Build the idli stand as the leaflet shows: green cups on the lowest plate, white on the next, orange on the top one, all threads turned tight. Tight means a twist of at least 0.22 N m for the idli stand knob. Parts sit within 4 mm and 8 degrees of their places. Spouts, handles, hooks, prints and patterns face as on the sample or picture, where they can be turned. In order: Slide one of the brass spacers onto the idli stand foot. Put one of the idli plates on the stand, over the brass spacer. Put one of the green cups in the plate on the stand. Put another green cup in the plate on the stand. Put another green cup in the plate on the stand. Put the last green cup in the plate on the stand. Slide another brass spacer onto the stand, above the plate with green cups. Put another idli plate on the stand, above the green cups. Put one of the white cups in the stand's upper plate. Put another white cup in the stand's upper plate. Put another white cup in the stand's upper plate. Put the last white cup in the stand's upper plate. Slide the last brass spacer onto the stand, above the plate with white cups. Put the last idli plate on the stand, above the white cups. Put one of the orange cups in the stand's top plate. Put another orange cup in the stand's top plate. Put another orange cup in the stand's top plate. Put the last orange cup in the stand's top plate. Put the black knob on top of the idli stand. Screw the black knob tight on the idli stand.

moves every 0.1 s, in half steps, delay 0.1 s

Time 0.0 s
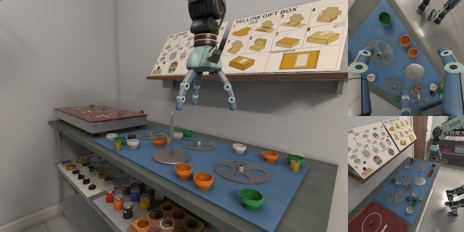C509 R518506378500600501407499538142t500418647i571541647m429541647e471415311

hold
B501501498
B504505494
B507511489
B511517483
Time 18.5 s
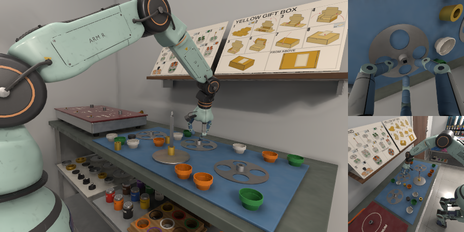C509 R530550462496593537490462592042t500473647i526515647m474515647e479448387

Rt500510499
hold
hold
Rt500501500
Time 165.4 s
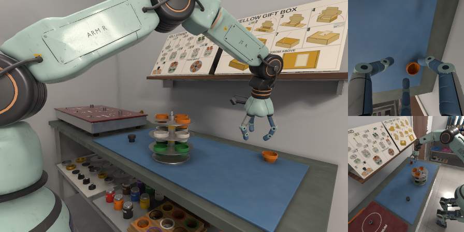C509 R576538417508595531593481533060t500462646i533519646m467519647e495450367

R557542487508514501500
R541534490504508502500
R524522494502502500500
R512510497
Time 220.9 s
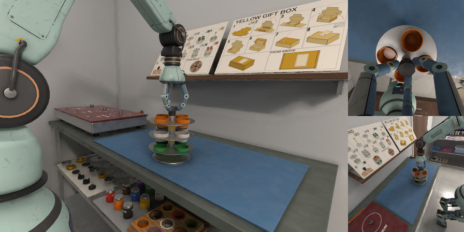C509 R496514423500600501546501411036t500475646i527509646m482517645e448413362

Rt500490500i507507500m490503500
R500498500i504507500m488502501
R500492500i502506500m491500501
R500484500
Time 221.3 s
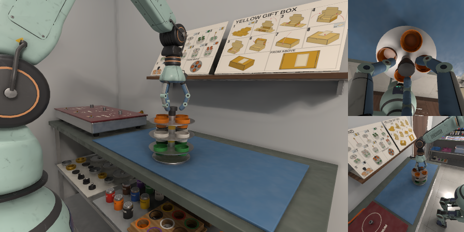C509 R496514424500600501545501411053t500465646i531515646m472519646e448413362

R500462500
R500438500i500501500
R500426500
R500424500
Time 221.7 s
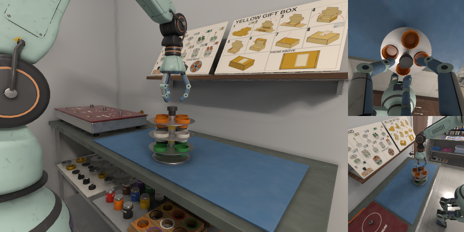C509 R496504424500600502545501411055t500464646i531517646m470518646e446412360

R500440500
R500464500
R500482500
hold
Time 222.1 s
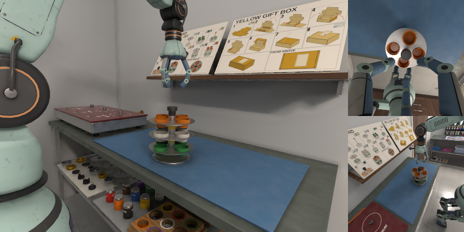C509 R496492424500600502545501411055t500464646i531517646m470518646e444410357

hold
hold
hold
hold
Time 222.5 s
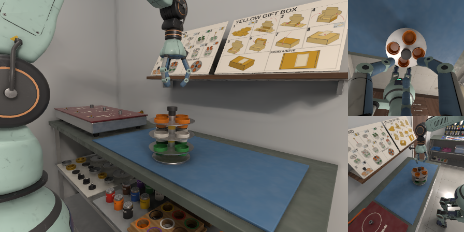C509 R496492424500600501545501411055t500464646i531517646m470518646e444410357

hold
hold
hold
hold
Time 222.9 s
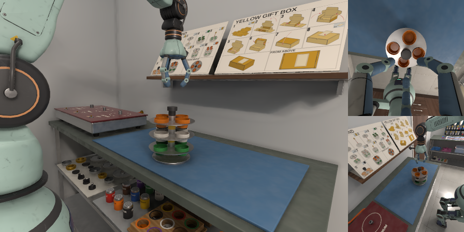C509 R496492424500600501545501411055t500464646i531517646m470518646e444410357

done
